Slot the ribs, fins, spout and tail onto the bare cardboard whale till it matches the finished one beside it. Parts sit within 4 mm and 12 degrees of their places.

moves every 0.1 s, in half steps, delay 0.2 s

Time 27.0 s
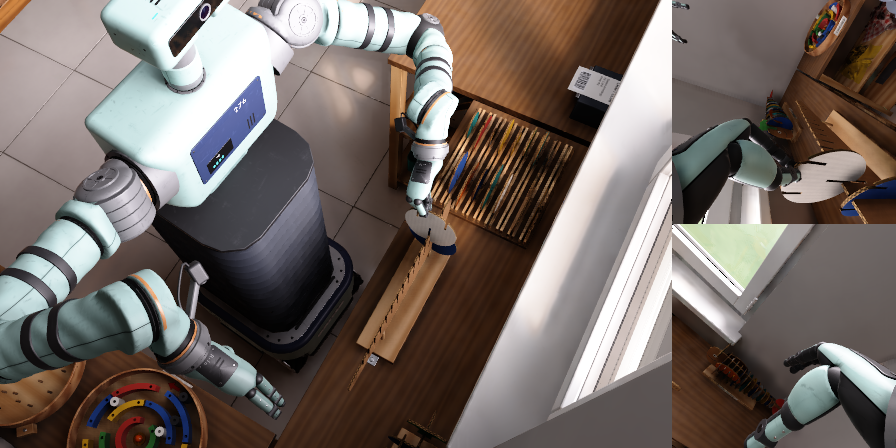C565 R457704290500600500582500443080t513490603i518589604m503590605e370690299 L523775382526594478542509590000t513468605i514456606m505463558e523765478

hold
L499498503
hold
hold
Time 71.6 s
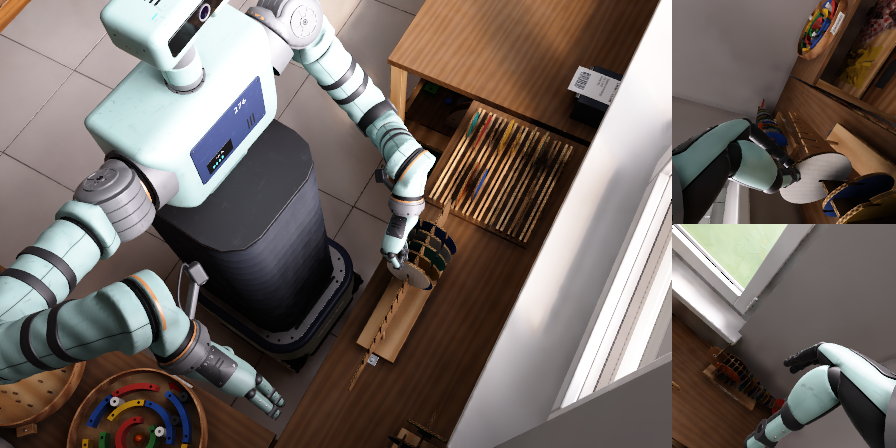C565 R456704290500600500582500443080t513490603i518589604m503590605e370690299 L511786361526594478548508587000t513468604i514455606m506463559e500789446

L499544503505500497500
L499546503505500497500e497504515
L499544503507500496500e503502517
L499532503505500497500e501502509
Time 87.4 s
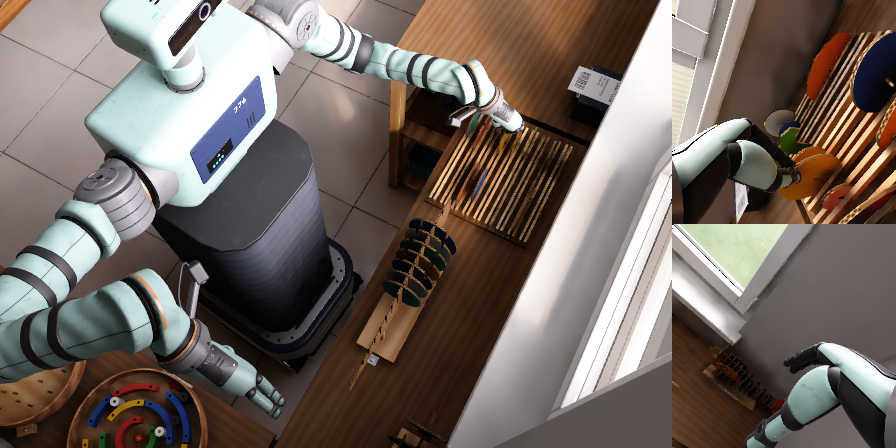C565 R457703290500600500582500443080t513490603i518589604m503590605e370690299 L575811450515595527413500549000t512470605i514457605m506463561e491789491

L493428492
L478426469500502500500
L459434445500508500500
L450446434497522499500
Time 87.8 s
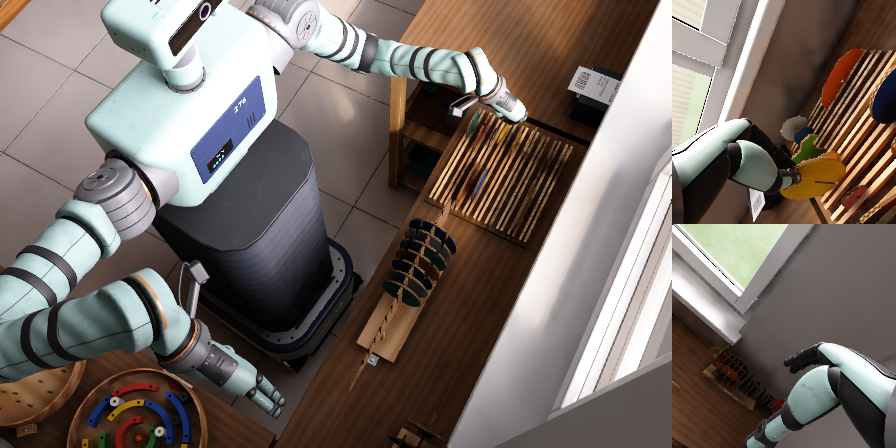C565 R457703290500600500582500443080t513490603i518589604m503590605e370690299 L572797447516595527413500550000t512470605i514457605m506463559e495788488

L447454431497532499500
L446460430497536499500
L446460430497538499500t502494499i500500499m500500499
L446462430497538499500
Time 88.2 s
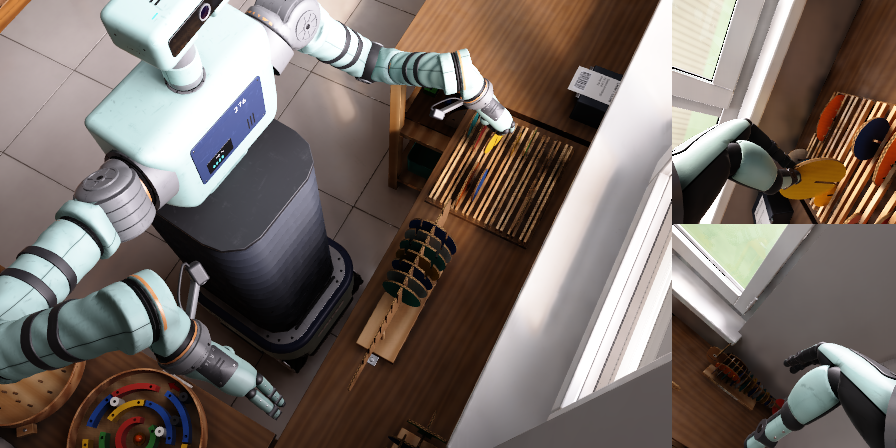C565 R457704290500600500582500443080t513490603i518589604m503590605e370690299 L562787431522595522425502566000t512470605i514457605m506463559e498789482

L446462430498538501500e521496465
L446460430498538501500
L447460429497538499500
L447460429497538499500
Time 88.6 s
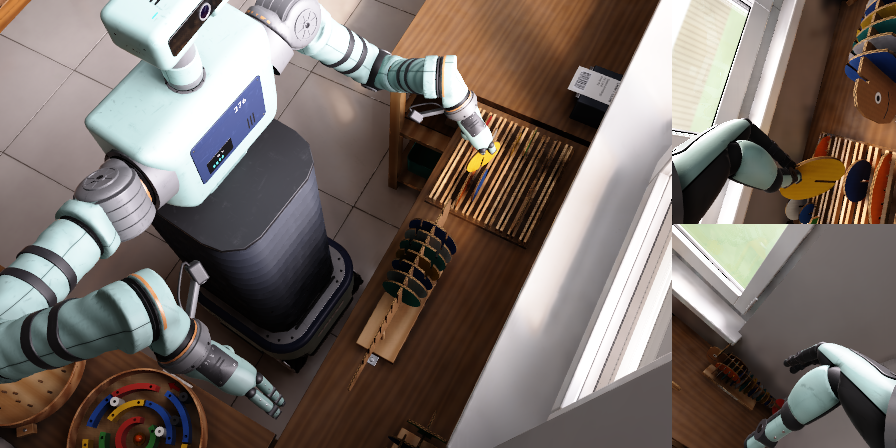C565 R457704290500600500582500443080t513490603i518589604m503590605e370690299 L551779415528595514447503585000t513469605i514457605m506463558e502787475

L446462430496538500500e528484456
L446470430496538500500e519488452
L446476430497538499500e513490451
L447486431497538499500e506496450
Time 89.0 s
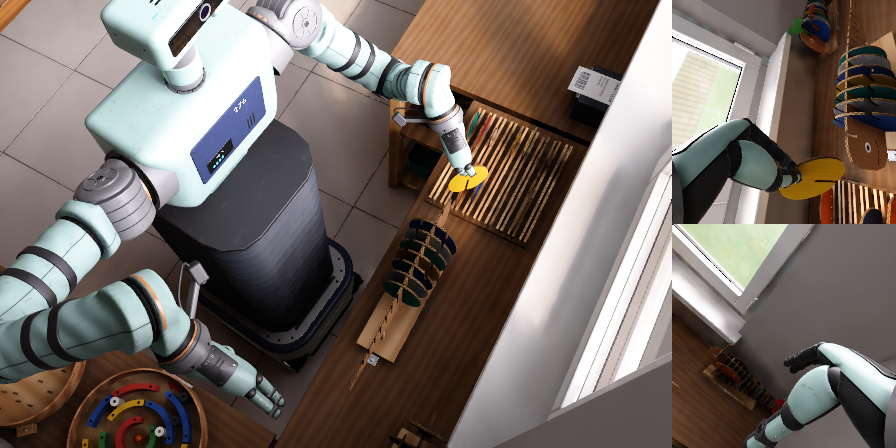C565 R457703290500600500582500443080t513490603i518589604m503590605e370690299 L539771399531595504473505596000t513469605i514457605m506463558e508784467

L448494430497538502500e499502450
L448498430497538502500e494502450
L447500431497538499500e490502450
L448502433496536498500e487504450
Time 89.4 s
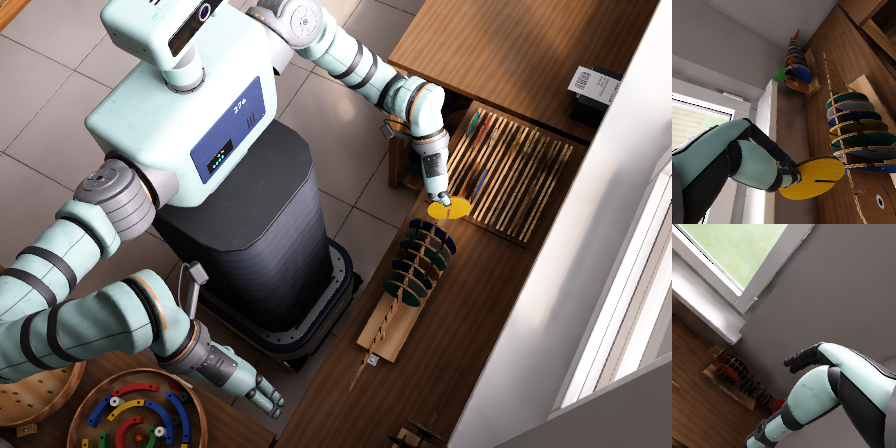C565 R457703290500600500582500443080t513490603i518589604m503590605e370690299 L528770383531595494501506600000t513469605i514457605m506463558e509784456

L449504432497536499500e484502449
L449504432497538499500e484500449
L448504433496538500500e483498450
L449506435497532499500e495490459
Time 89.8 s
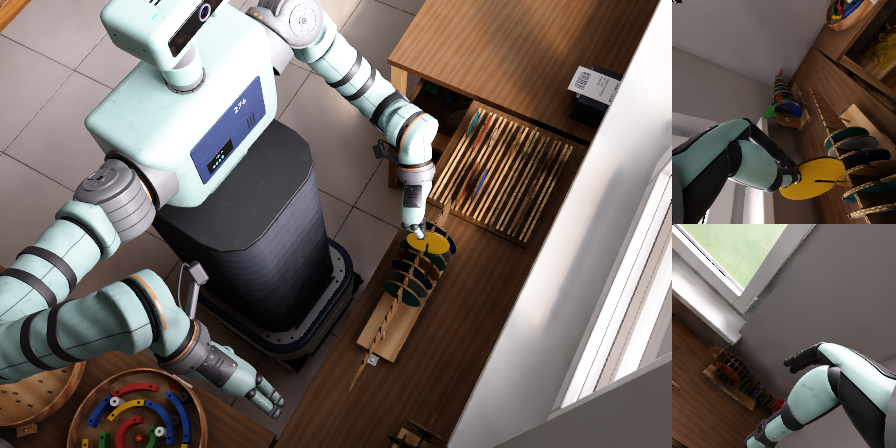C565 R456703290500600500582500443080t513490603i518589604m503590605e370690299 L517771367529594484529507595000t513469605i514456606m506463558e506784444

L452506437497526499500e507482468
L461514449497514499500e507486480
L473520465e504494491
L487512485498500501500e502498499
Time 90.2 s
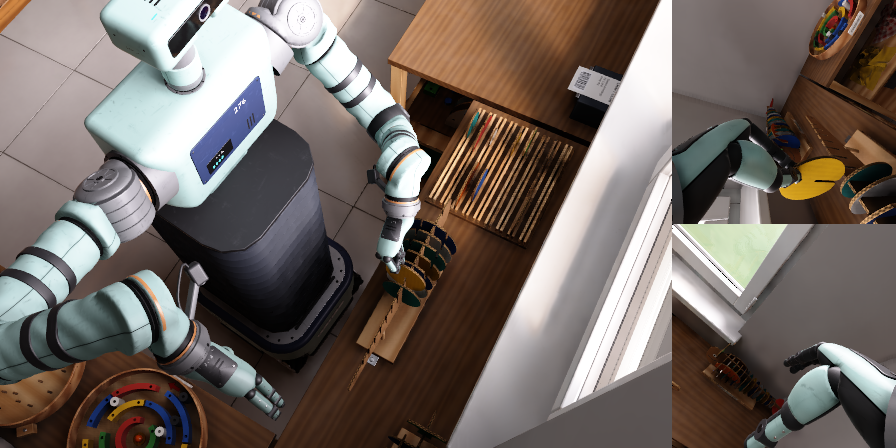C565 R456704290500600500582500443080t513490603i518589604m503590605e370690299 L507774352526594478546508588000t513469605i514456606m506463558e506781437

hold
hold
hold
L498500504503498501500
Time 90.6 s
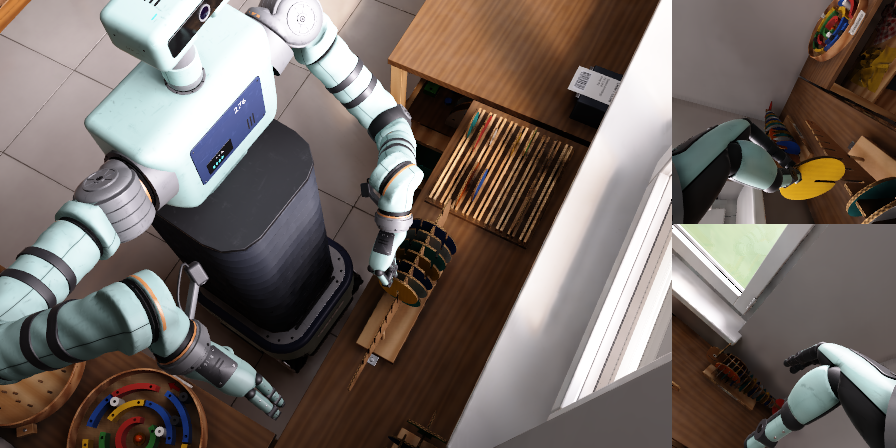C565 R456704290500600500582500443080t513490603i518589604m503590605e370690299 L505776350526594477546509588000t513469605i514456606m506463558e507780437

L496508505507496500500
L498526504
L499540503
L500542504
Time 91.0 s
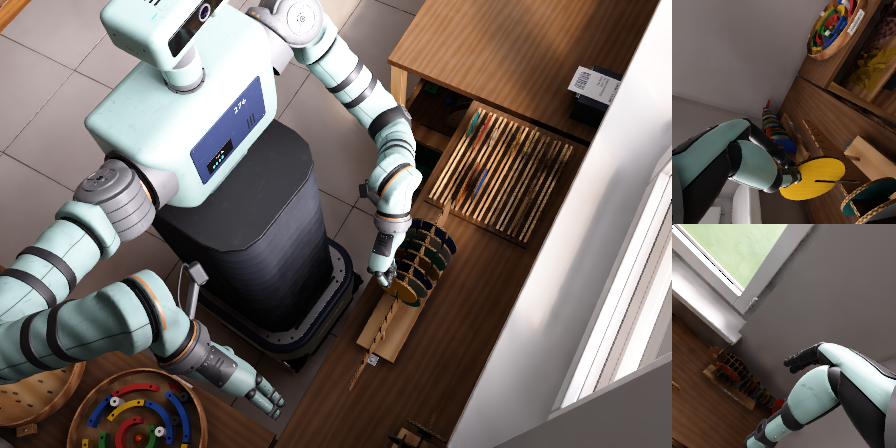C565 R456704290500600500582500443080t513490603i518589604m503590605e370690299 L505779350526595481545506589000t513469605i514456606m506463558e506781437

L500538504
L499522503
hold
hold
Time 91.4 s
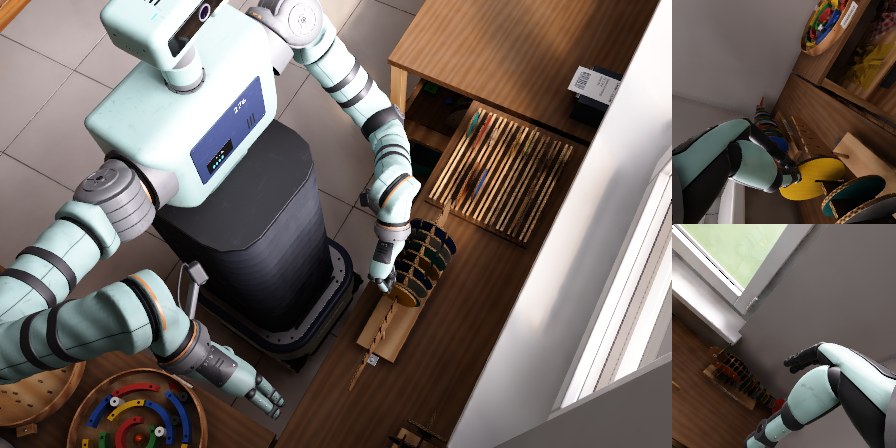C565 R456704290500600500582500443080t513490603i518589604m503590605e370690299 L505787350526595481545506589000t513469605i514456606m506463558e503785440

hold
L499500503
L499504505
L499514505
L499526503
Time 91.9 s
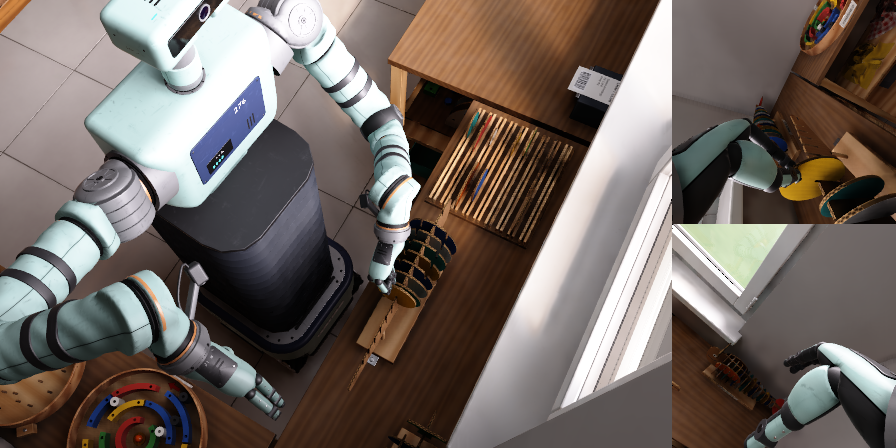C565 R456704290500600500582500443080t513490603i518589604m503590605e370690299 L505788350526595481545506589000t513469605i514456606m506463558e503785441

L498536501502500499500
L499540503503500498500e505500513
L499540503505500497500e508498514
L501536502504500495500
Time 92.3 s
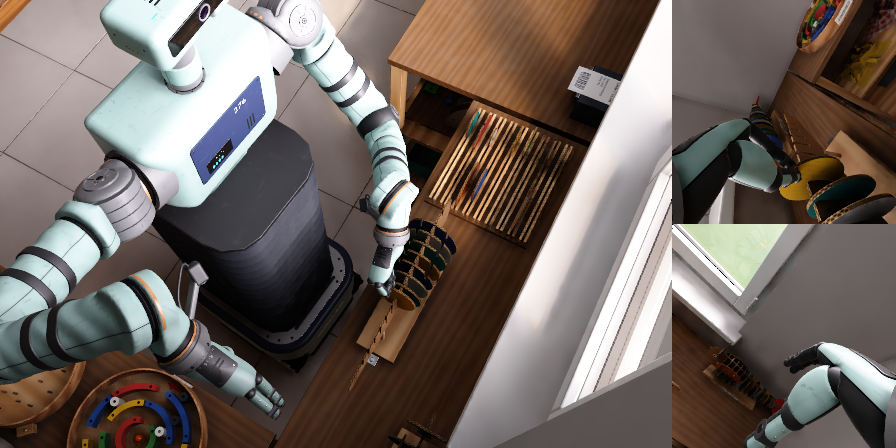C565 R456704290500600500582500443080t513490603i518589604m503590605e370690299 L505795350526595482545505589000t513469605i514456606m506463558e501787443

L499522503
hold
hold
hold
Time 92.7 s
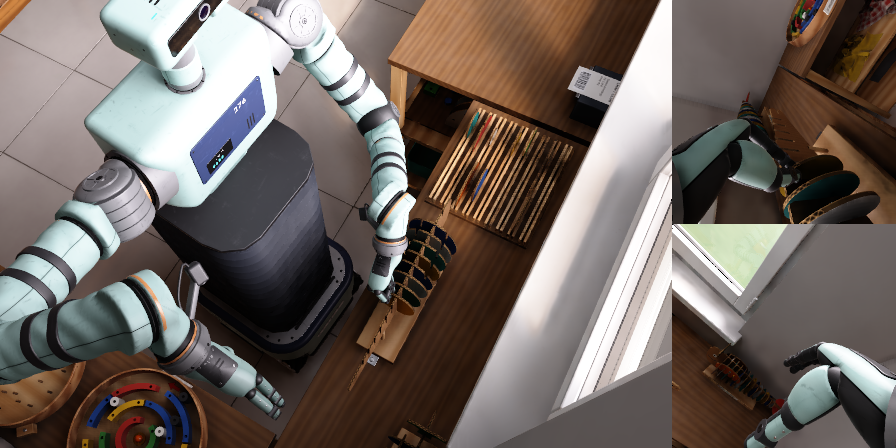C565 R456704290500600500582500443080t513490603i518589604m503590605e370690299 L505801350528594484545502589000t513468605i514455606m506463558e501787444

Lt500498499i500501500
L498498501t500501500i500499500
hold
L499492503t500502500i500499500
L499480503t501502500i500498500
L502466503t500503500i499497500
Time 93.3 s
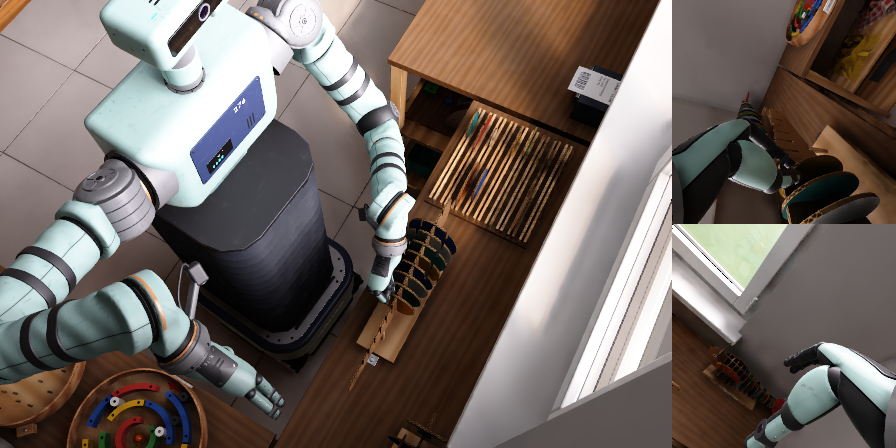C565 R456704290500600500582500443080t513490603i518589604m503590605e370690299 L505801350528594484545502589000t512470605i514454606m506463558e501787444

L506446510t500505500i499493500m500500502
L514434520500498500500t500502500i499494500m500500503
L526452538501488502500m500501503
L539478551501476502500i500499500m500500502e510504533
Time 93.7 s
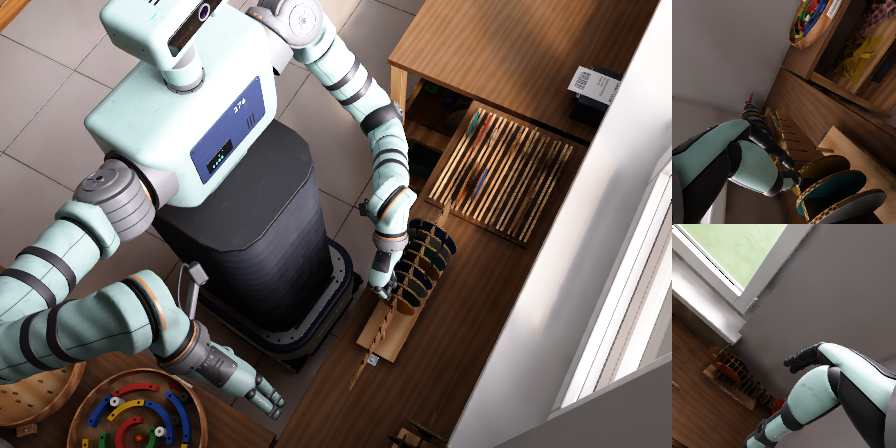C565 R456704290500600500582500443080t513490603i518589604m503590605e370690299 L506793352529594484545502589004t512473605i513450606m506463559e506783443

L542492557500468500500
L540496553500464500500
L539498551500462500500
L539500551500462500500
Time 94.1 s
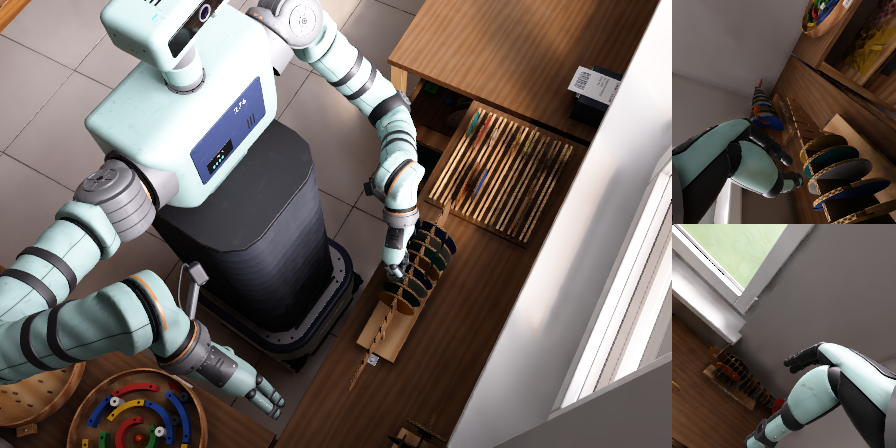C565 R457704290500600500582500443080t513490603i518589604m503590605e370690299 L514788362530595490527502596005t513473605i513448606m506463562e507785451

L539500551500462500500e489510529
L539500551502462499500m499500501e489510525
L539500551503462501500e491508524
L539498551501462502500
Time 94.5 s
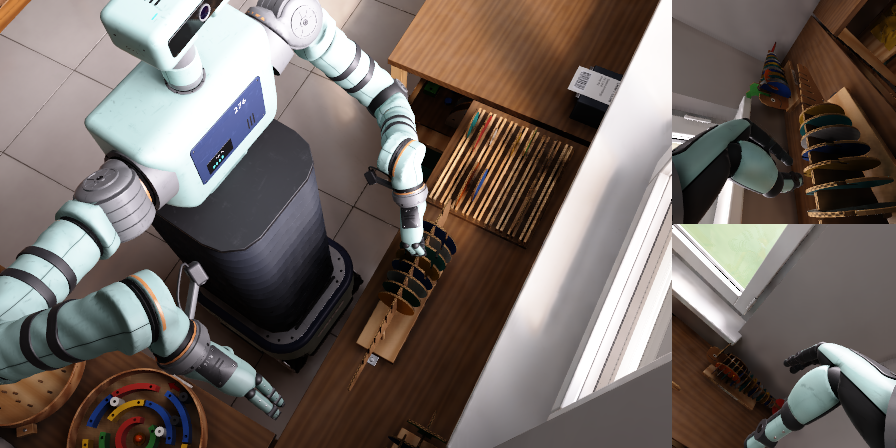C565 R456704290500600500582500443080t513490603i518589604m503590605e370690299 L523789374532595499498502600005t513473605i513448606m506463562e505787459

L539498551500462500500
L539500551502464499500
L541500550502462499500
L541502550500462500500
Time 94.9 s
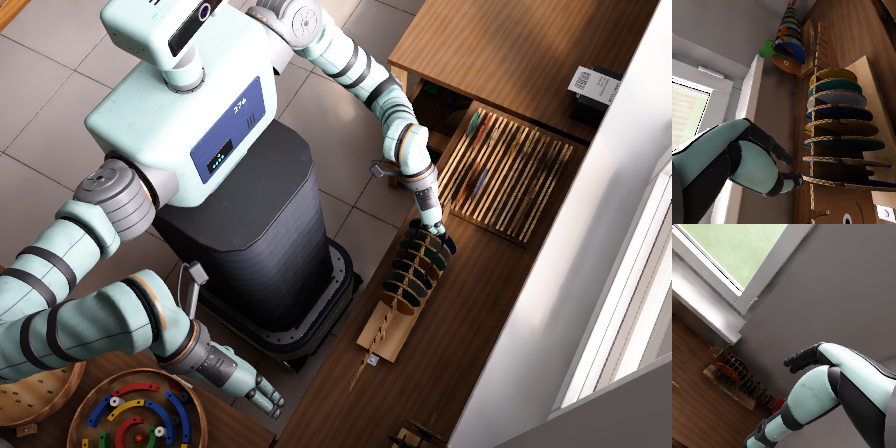C565 R456704290500600500582500443080t513490603i518589604m503590605e370690299 L531789385530595508470502595005t513473605i513448606m505463563e503788464

L539510551500462500500
L539518551502462499500
L539526551502462499500
L539534551500464500500
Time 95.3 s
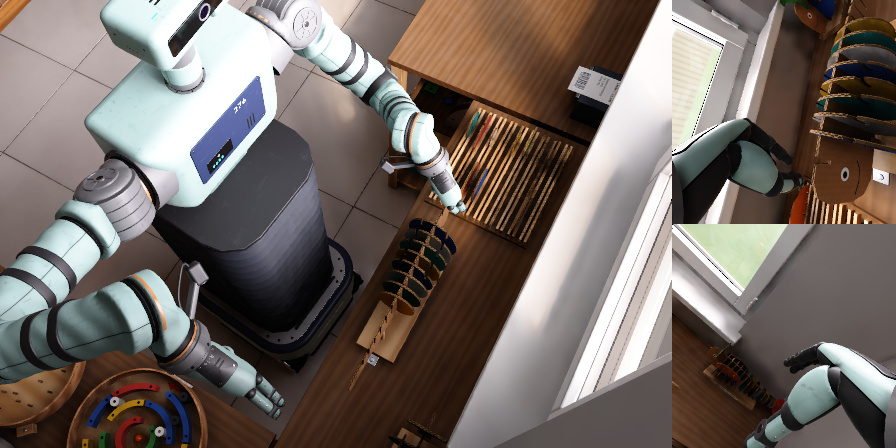C565 R456704290500600500582500443080t513490603i518589604m503590605e370690299 L540791396526595516444501583005t513473605i513448606m505463563e500790468

L539538551500464500500
L541538550503462501500
L541538550502466499500
L537538548500470500500
